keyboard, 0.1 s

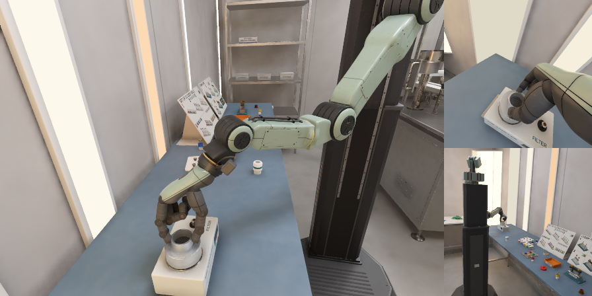R -108 399 401, -1 95 -31, -100 -1 2, 27, tips 20 25 148, 20 88 150, 8 54 76, -14 51 68. Base. Camera 532, -2 41 91, 100 4 0

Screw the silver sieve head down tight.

> k3 e6 j1 x15
